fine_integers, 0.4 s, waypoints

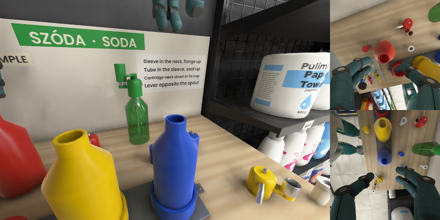R 376 -20 359, 2 1 -100, 94 34 2, 47, tips 0 -33 145, 12 32 146, -12 31 147. L 426 365 252, 0 1 -100, 0 -100 -1, 66, tips 0 45 146, 12 -38 147, -12 -38 147. Base. Camera 200 -1 300, 93 -1 -37, -1 -100 0
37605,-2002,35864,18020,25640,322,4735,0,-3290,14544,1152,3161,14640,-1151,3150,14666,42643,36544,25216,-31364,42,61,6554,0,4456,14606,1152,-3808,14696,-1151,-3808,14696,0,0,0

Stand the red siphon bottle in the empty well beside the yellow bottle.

37605,-2002,36664,17970,25778,205,4806,0,-3294,14538,1152,3106,14631,-1152,3155,14659,42647,36944,24616,-31422,0,1,3754,0,2424,14308,1152,-2149,14399,-1151,-2149,14398,13,-1,-1
